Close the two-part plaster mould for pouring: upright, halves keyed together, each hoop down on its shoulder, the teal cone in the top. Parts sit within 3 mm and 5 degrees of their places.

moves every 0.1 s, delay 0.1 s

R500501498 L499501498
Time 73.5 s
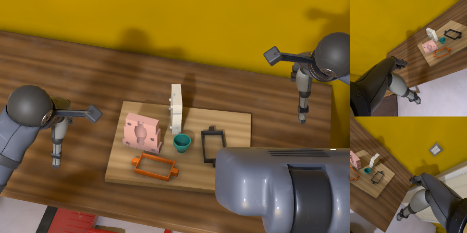C545 R570697461500600500505500600096t515488623i521606624m504606625r487607622l472604602e641676407 L451718446499600500495500400096t515512623i521394624m504394625r487393622l472396602e410717368

B504500499
B517500498
B533500499
B544500500
L500505505 B546500502
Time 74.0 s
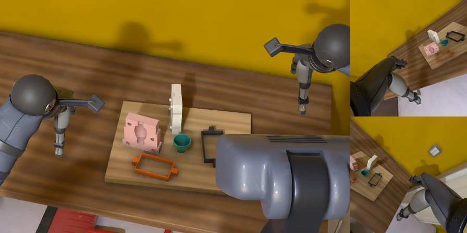C545 R571696470500600501505499600096t515488623i521606624m504606625r487607622l472604602e641676414 L452717455499600500494500400096t515512623i521394624m504394625r487393622l472396602e411717376

B541500502
B529500501
hold
hold
hold
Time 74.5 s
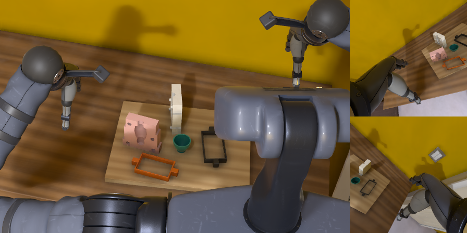C545 R571697487500600499505501600096t515488623i521606624m504606625r487607622l472604602e642676432 L452719472499600499495499400096t515512623i521394624m504394625r487393622l472396602e411717393

hold
R500502502
hold
hold
hold
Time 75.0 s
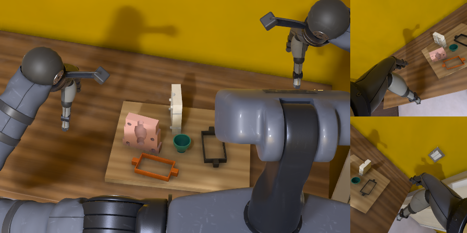C545 R571697487500600500505500600096t515488623i521606624m504606625r487607622l472604602e642676432 L452718472499600499495499400096t515512623i521394624m504394625r487393622l472396602e411717393

R500500497 L504502500500506500500r500504500l500502501
L509506506500513500500t500493502i500504501m500502500
L514509512500521500500t500497501i500503501m500503500r500503500
L518510514500527500500t500490503i500505502m500504501
L521510515501530500500t500501500i500499500m500502500
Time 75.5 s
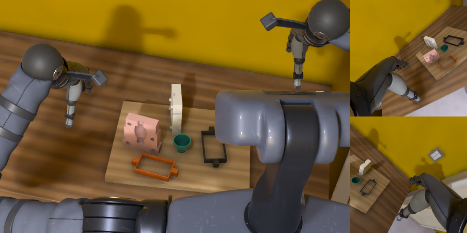C545 R571697486500600500505500600096t515488623i521606624m504606625r487607622l472604602e642676432 L457721476499600499471499404096t515508624i521397625m504396625r488397622l472398603e413718396

L522511516501530499500i500499500
L522511516500531499500i500498500
L522511517500531499500
L522511517501531500500
L522511516501531500500
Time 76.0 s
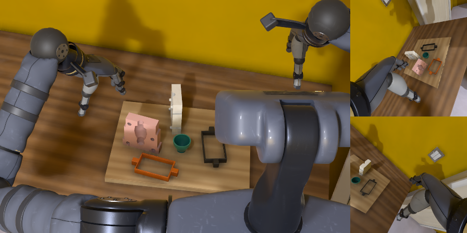C545 R571697486500600500505500600096t515488623i521606624m504606625r487607622l472604602e642676432 L469726486499600500423499436096t515509624i521398626m504397625r488397622l472398603e421722409

L522510516500531500500
L522511516500531500500
L522513517501531499500
L522516517501531499500
L521521515500530500500
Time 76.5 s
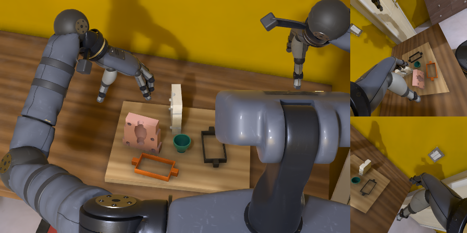C545 R571697486500600500505500600096t515488623i521606624m504606625r487607622l472604602e642676432 L481732496500600500401500490096t515509624i521399626m504397625r488397622l472398603e435721426

L520526513500528500500e536483529
L515530510501521500500e529486523
L509530506501514500500
L505525502501507500500
L502519500501503500500
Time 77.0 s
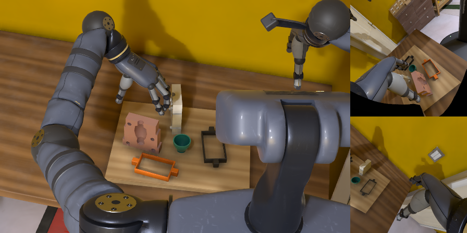C545 R572697486500600500505500600096t515488623i521606624m504606625r487607622l472604602e642676432 L489747503500600500405500530096t515509624i521399626m504397625r488397622l472398603e449717437

L501513498
L501507497500500500500
L500503498
L500501498
hold
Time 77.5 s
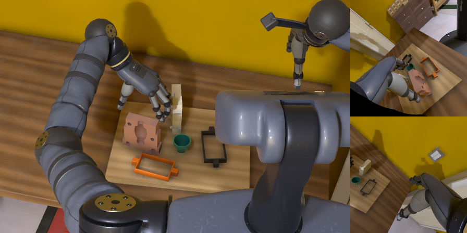C545 R571697486500600500505500600096t515488623i521606624m504606625r487607622l472604602e642676432 L489752503500600500405500532096t515509624i521399626m504397625r488397622l472398603e450719437

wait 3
L500500497
L500501496
hold
L500500497
hold
hold
L500508497
L500515497
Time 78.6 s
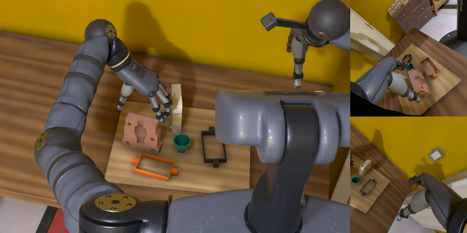C545 R571697486500600500505500600096t515488623i521606624m504606625r487607622l472604602e642676432 L489752503500600500405500531096t515509624i521399626m504397625r488397622l472398603e450719437

L500520497
L501519497
L501515497
L500510497
L500505497
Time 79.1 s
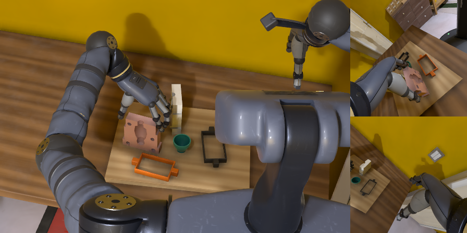C545 R571697486500600500505500600096t515488623i521606624m504606625r487607622l472604602e642676432 L489761503500600500405500531096t515509624i521399626m504397625r488397622l472398603e451722436

L500502498
hold
hold
Lt500495500i500497499m500504500r500504500l500501501
L500500497t500487500m500512500r500512500l500507503
Lm500512500r500512500
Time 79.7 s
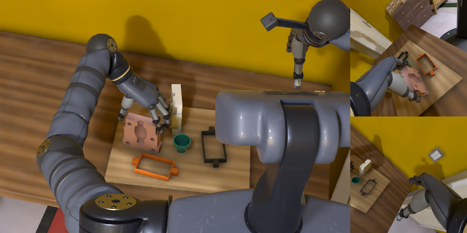C545 R571697486500600500505500600096t515488623i521606624m504606625r487607622l472604602e642676432 L489762503500600500405500531095t515508624i521398626m504398625r488398622l472398603e451723435

Lt500496501i500503501m500501500r500503500l500505502
Lt500485501i500512502m500502500r500501500l500503502
Lt501470499i499520502m500507500
Lt502461495i499522501m500510499
L501499498i500517501m500510500
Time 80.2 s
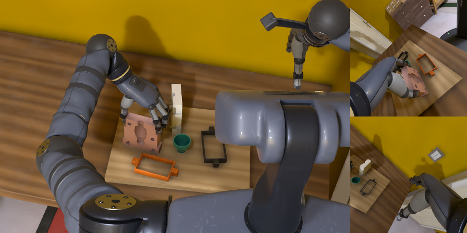C545 R571697486500600500505500600096t515488623i521606624m504606625r487607622l472604602e642676432 L489762502500600500405500531076t515496625i521405627m504406625r488407622l472405607e451723435

L501496498t502463494i500517500m500512499r500502500l501502501
L501487497m500513499
L501476497500499500500t502465495i500519501
L501464500500494500500t502467495i500518501
L503456502500488499500t501470496i500517501
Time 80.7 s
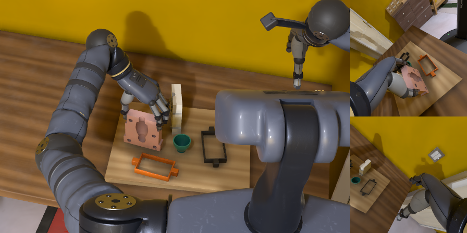C545 R571697486500600500505500600096t515488623i521606624m504606625r487607622l472604602e642676432 L489757503500600500405500531074t515494625i521405626m504405625r488409622l473408608e450721436

L505459506501480499500t501472497i500516502m500512500
L507468509501473500500t501473497i500515501
L507476510500470500500t501474498i500514502e498493501
L507481511501470500500i499514501
L507486511501469500500
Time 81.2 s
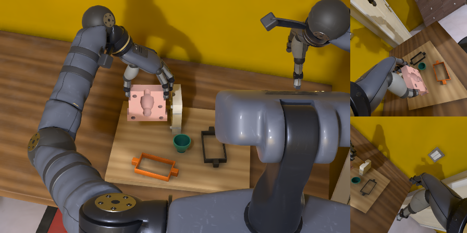C545 R571697486500600500505500600096t515488623i521606624m504606625r487607622l472604602e642676432 L492739508500600500400500492075t516494625i521405626m504405625r488409622l473408608e447717436

L507489511501469499500t501468496i500516501m500512499
L507491510501470499500t501465495i500517501m500512499
L508492510501470500500t501464494i500518500m500514499r500501500l500501500
L508494511501469500500
L508495511501469500500
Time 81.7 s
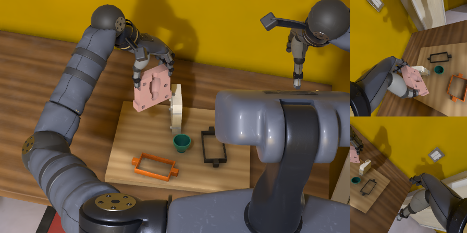C545 R571697486500600500505500600096t515488623i521606624m504606625r487607622l472604602e642676432 L495733515499600501421500439074t515495625i521405626m504405625r488410622l473408608e445718434

L508497511500469500500t501468495i500517501m500513499
L508498511500469500500t501471497i500515502m500512500
L507502510501470501500t500476498i500513501m500511500
L507506510501470501500t500480499i500511501m500510500
L507514510500472500500t500481499i500510501
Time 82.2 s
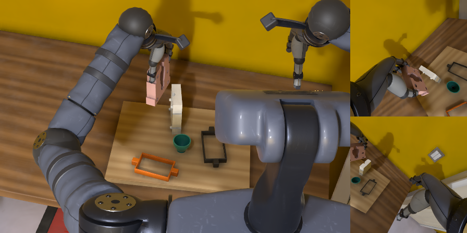C545 R571697486500600500505500600096t515488623i521606624m504606625r487607622l472604602e642676432 L499732522498600501468500405075t515494625i521405626m504405625r488410622l473409608e450719437

L506521508500476500500m500509500
L504527504500484501500t501477499i500511501m500510500
L502528501501492501500t501475498i500512501
L500529499501497500500t501473498i500513501m500512500r500502500l500501501
L499527498t501471497i500515501m500513499
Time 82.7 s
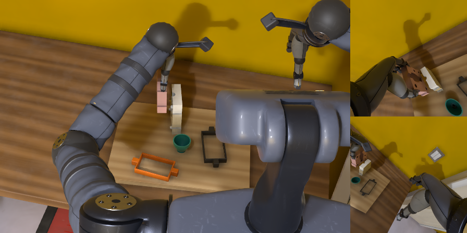C545 R571697486500600500505500600096t515488623i521606624m504606625r487607622l472604602e642676432 L502746527497600500505500400075t515495625i521405626m504405625r488410622l473409608e458725438

L500525498500500500500
L500522498m500512499
L500516498
L500509498
L500504498t501472497i499514501
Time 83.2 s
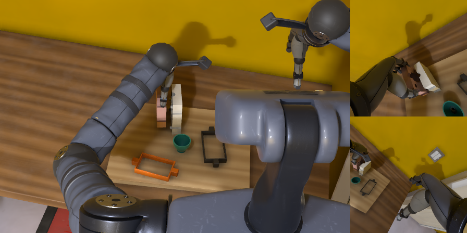C545 R571697486500600500505500600096t515488623i521606624m504606625r487607622l472604602e642676432 L502757527497600500505500400075t515495625i521406626m504406625r488412622l473410609e459729435

hold
L500500498
Lt501474498
hold
hold
L503503496500500501500
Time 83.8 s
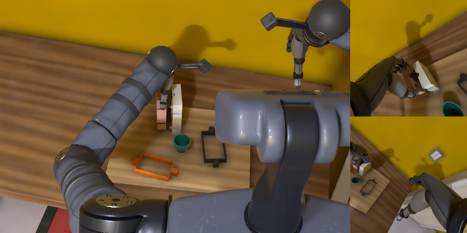C545 R571697486500600500505500600096t515488623i521606624m504606625r487607622l472604602e642676432 L502759527497600500505500400075t515495625i521406626m504406625r488412622l473410609e459729435

L505506494500500502500
L506506495
L505504497500500501500
L505503498
L505501498
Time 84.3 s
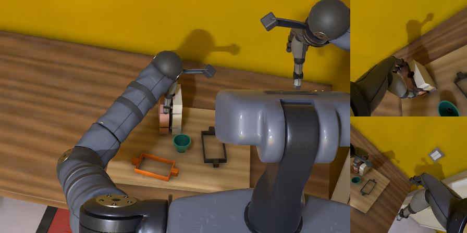C545 R571697486500600500505500600096t515488623i521606624m504606625r487607622l472604602e642676432 L504762526495600500505500400075t515495625i521406626m504406625r488412622l473410609e460730435

L505499498
L504499498
L503499498
L503499498
hold
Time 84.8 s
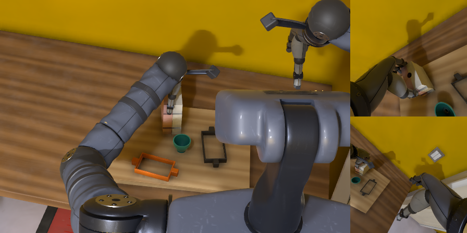C545 R571697486500600500505500600096t515488623i521606624m504606625r487607622l472604602e642676432 L506762526495600500505500400075t515495625i521406626m504406625r488412622l473410609e462731435

L501499498
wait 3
L500500498t501479499i500510501m500509500
Lt500493500i500503500m500503500
Lt500501500i500499500m500499500r500499500l500499500
Lt500502500i500498500m500498500r500497500l500498499
Lt500503500i500497500m500497500r500496500l500497499
Lt500504500i500499501m500496500r500495500l500495498
Lt500510500i500496500m500493500r500488500l499490496
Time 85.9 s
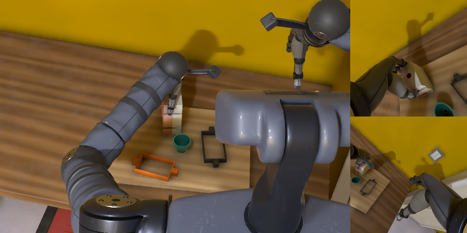C545 R571697486500600500505500600096t515488623i521606624m504606625r487607622l472604602e642676432 L507762526495600500505500400081t515498625i521402625m504403625r488409622l473410609e462731435

Li500495500m500496500r500490500l499490496
Li500494499
Lr500498500
hold
L500500499i500501500
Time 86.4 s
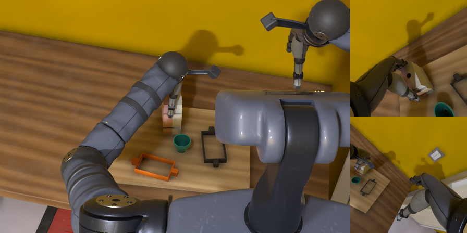C545 R571697486500600500505500600096t515488623i521606624m504606625r487607622l472604602e642676432 L507762526495600500505500400096t515508624i521395625m504398625r488398622l472400605e462731435

Li500503501
L500500500
hold
L500500499
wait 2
L500488498500501500500e504489508
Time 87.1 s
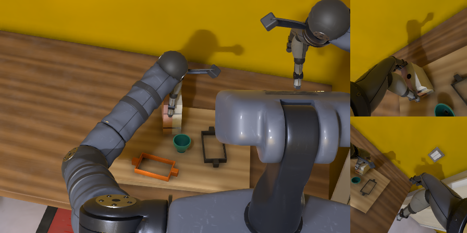C545 R571697486500600500505500600096t515488623i521606624m504606625r487607622l472604602e642676432 L507762527495600500505500400095t515508624i521398625m504398625r487398622l472400605e463730436

L502476496500504500500
L508473489500513501500
L515480481500522502500
L518490477501528503500
L520501475501531503500
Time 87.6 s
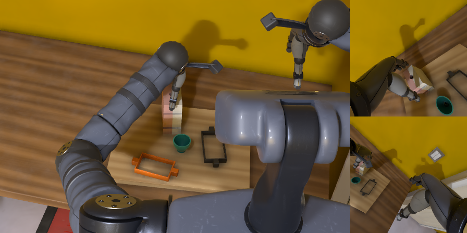C545 R571697486500600500505500600096t515488623i521606624m504606625r487607622l472604602e642676432 L510752523493600501487500401095t515508624i521398625m504398625r488398622l472400605e459727437

L520506475501532503500
L520507475501532502500
L520508475501532502500
L520508474502532502500
L520508474502532502500
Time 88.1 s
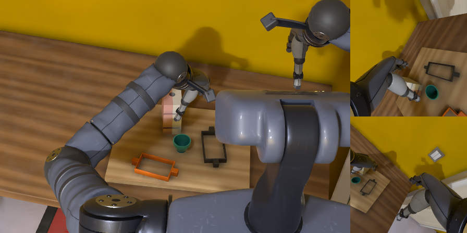C545 R571697486500600500505500600096t515488623i521606624m504606625r487607622l472604602e642676432 L521754510490599509433500426095t515508624i521398625m504398625r488398622l472400605e454729433

L520508475502532501500
L520509475503532501500
L518511476503531501500
L516515479502526500500
L512518484501520500500
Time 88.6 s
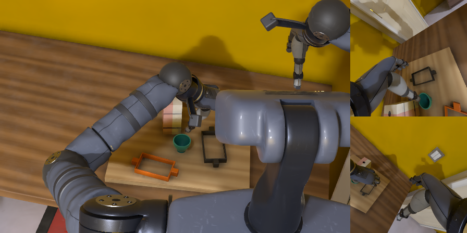C545 R571697486500600500505500600096t515488623i521606624m504606625r487607622l472604602e642676432 L533759498495598519403500477095t515508624i521398625m504398625r488398622l472400605e454730432

L507518490501513500500
L503516494501506500500
L501512496500502500500
L501508498500501500500
hold
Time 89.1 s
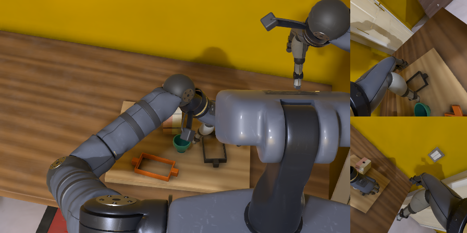C545 R571697486500600500505500600096t515488623i521606624m504606625r487607622l472604602e642676432 L537767494499598521400500498095t515508624i521398625m504398625r488398622l472400605e456733431

hold
hold
L499505498t500495500i500505500m500508500r500504500l500505502
L499510498m500510500
L499513498i500504500m500505500r500504500l500504502
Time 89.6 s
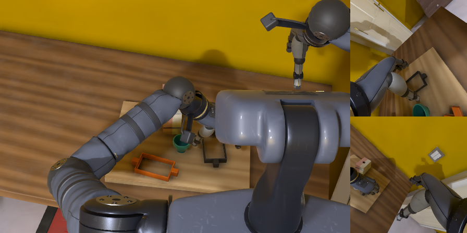C545 R571697486500600500505500600096t515488623i521606624m504606625r487607622l472604602e642676432 L537770494500598521400500499089t515505625i521401626m504402625r488400622l472404606e456734431

L500512498t500496500i500504500m500504500r500504500
L500512498t500496500i500504500r500504500
L500512498t500499500i500499500m500501500r500505500
L500512498t500493501i500502500m500502500r500503500
L500511499t500499500m500501500
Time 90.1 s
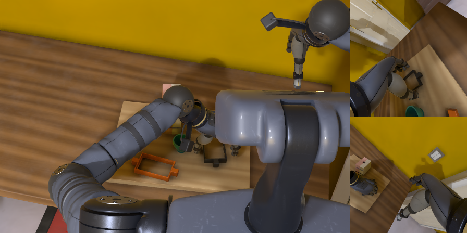C545 R571697486500600500505500600096t515488623i521606624m504606625r487607622l472604602e642676432 L537776493500598521400500499079t515500625i521405626m504407625r488406622l472406607e456736429

L500511499t500494500i500504500m500502500
L500510498t500489500i500506501m500503500
L499506498t500502500i501500500m500499500
hold
hold
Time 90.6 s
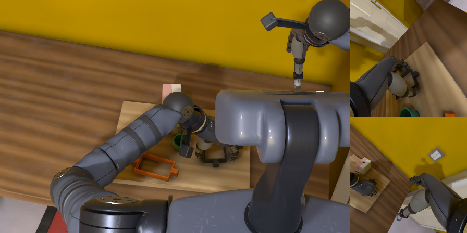C545 R571697486500600500505500600096t515488623i521606624m504606625r487607622l472604602e642676432 L537780493500598521400500499069t515493625i521409626m504409625r488407622l472406607e457738428

Li500498499
Lt500494500i500499500m500508500r500503500l500494497
Lt500479500m500512501l499493497
Li500515500m500512500l499495498
Lt500486499m500511500l498495498
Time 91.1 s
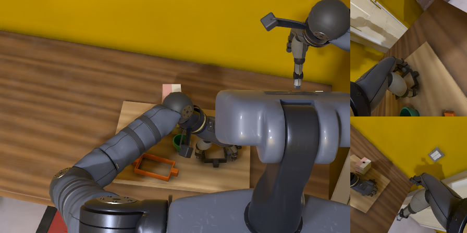C545 R571697486500600500505500600096t515488623i521606624m504606625r487607622l472604602e642676432 L537780493500598521400500499060t515487625i521408626m504416626r488409622l472401605e457738428

Lt500488498m500513499l498495497
L500501499500500500500t500486497i500506500m500513498l498495497
Lt499483497i501503500m500510498l498493495
Lt498483497l498491494
Lt496483497l498491493
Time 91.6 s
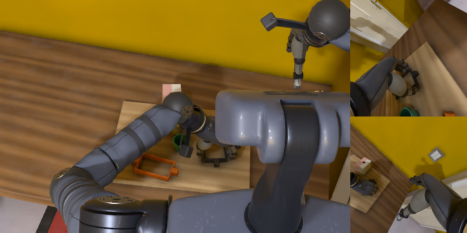C545 R571697486500600500505500600096t515488623i521606624m504606625r487607622l472604602e642676432 L537780493500598521400500499053t515486625i521417626m503419627r488410622l469393601e457738428

L500501498t496484498m500511498
hold
hold
hold
L500491498
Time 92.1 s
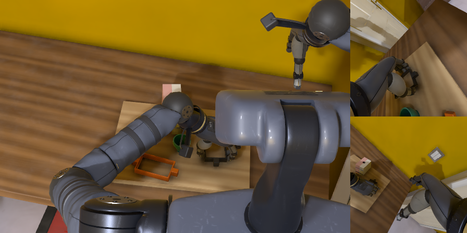C545 R571697486500600500505500600096t515488623i521606624m504606625r487607622l472604602e642676432 L537780493500598521400500499053t511485625i521417626m503418627r488410622l468388597e457738428

L499479499
L498466501t504485499l499496497
L496459503t506485499e500480515
L490457508t507485499
L483460513t504486498l499499499
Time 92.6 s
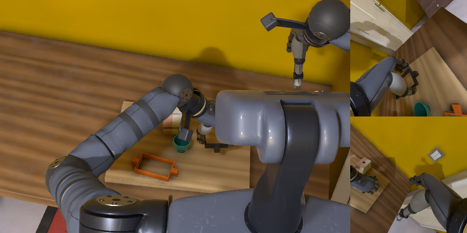C545 R571697486500600500505500600096t515488623i521606624m504606625r487607622l472604602e642676432 L535765495500598521400500499053t515485625i522416626m503418627r488410622l467385595e455733431

L475466520t499486498
L470473525t493485498m501510498
L467479528
L466483529
L467489528
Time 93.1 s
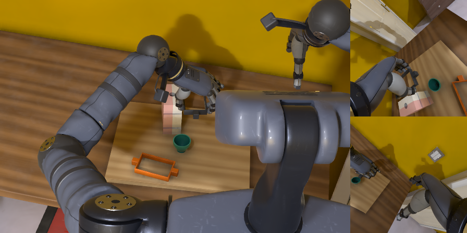C545 R571697486500600500505500600096t515488623i521606624m504606625r487607622l472604602e642676432 L520749508500598521400500499053t512485625i522417626m504418627r488410622l467386596e452723436

L470496524t504486499
L480506516t506486499
L489513508t507486499
L496513502t503486499
L499508499t498486498
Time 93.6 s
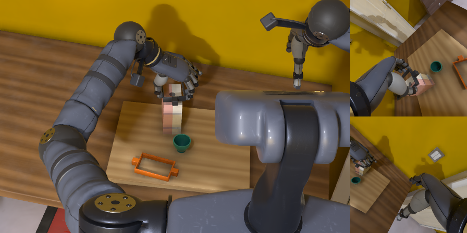C545 R571697486500600500505500600096t515488623i521606624m504606625r487607622l472604602e642676432 L508751518500598520400500499053t517486625i522416626m504419627r488410622l467386596e452718438

L500504498t493486498
L500503497
hold
L500500498
hold
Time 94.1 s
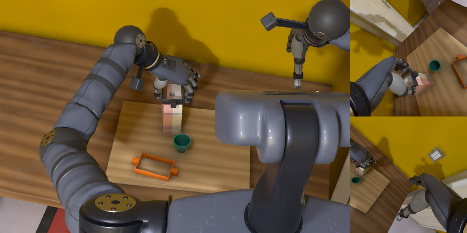C545 R571697486500600500505500600096t515488623i521606624m504606625r487607622l472604602e642676432 L508753518500598521400500499053t512485625i522417626m504418627r488410622l467386595e452719438

hold
L500503497501499499500
L500505496502498499500
L499507496
L499507497
L500508498501500500500
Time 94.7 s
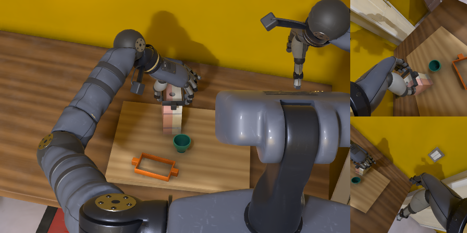C545 R571697486500600500505500600096t515488623i521606624m504606625r487607622l472604602e642676432 L508754517500598522400501497053t512485625i522417626m504418627r488410622l467386595e451721436

L500509498
L500512498
L500515498
L500515498
L500515498
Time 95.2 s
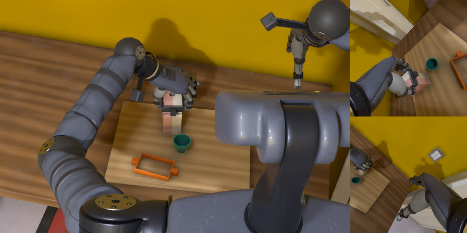C545 R571697486500600500505500600096t515488623i521606624m504606625r487607622l472604602e642676432 L508760517500597523400501497053t512485625i522417626m504418627r488410622l467386595e452724435

L500515498
L500515498
L500514498
L500515498
L500515498
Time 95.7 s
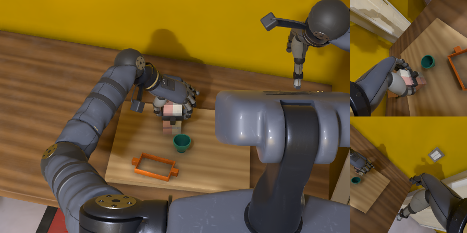C545 R571697486500600500505500600096t515488623i521606624m504606625r487607622l472604602e642676432 L508768517500597523400501497053t512485625i522417626m504418627r488410622l467386595e453727434

L500514498
L499511498
L499507498
L500503498
hold
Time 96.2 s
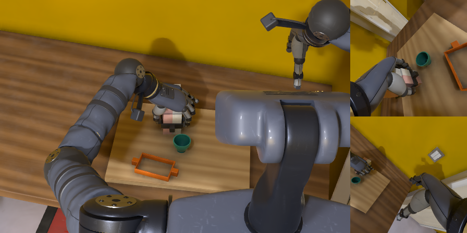C545 R571697486500600500505500600096t515488623i521606624m504606625r487607622l472604602e642676432 L508775517500597523400501497053t512485625i522417626m504418627r488410622l467386595e454729433

hold
Lt508506501i500492500m500492500l500499499
Lt512510501i500488499m500486500
Lt514513500i500485498m500485500
Lt506509499i500494499m500489499
Lt497503499i499501501m500500499
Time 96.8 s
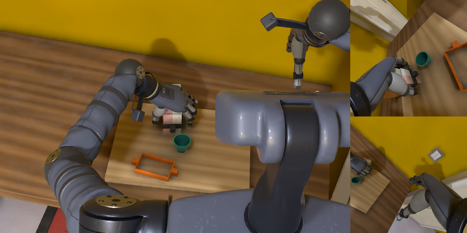C545 R571697486500600500505500600096t515488623i521606624m504606625r487607622l472604602e642676432 L508775517500597523400501497073t522494626i522406625m504406627r488410622l467387596e454729433

Lt493500499i499505501m500504499
Lt494500500
Lt496501499m500503499
hold
Lm500501500
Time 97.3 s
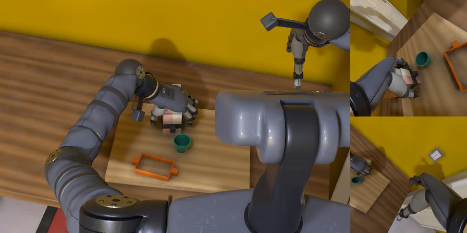C545 R571697486500600500505500600096t515488623i521606624m504606625r487607622l472604602e642676432 L508775517500597523400501497075t517498625i521408625m504408625r488410622l467386596e454729433

hold
hold
L500489498
L500476498
L499464497500499500500e500483510
L498459494500496500500e496482508
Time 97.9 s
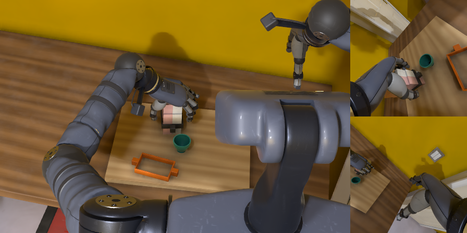C545 R571697486500600500505500600096t515488623i521606624m504606625r487607622l472604602e642676432 L508769517500597523400501497075t517498624i521408625m504408625r488410622l467386596e453728434

R500500498 L496461487500488500500
L494468479499480500500
L493482473499474500500
L492493471500471500500
L492504470499471499500
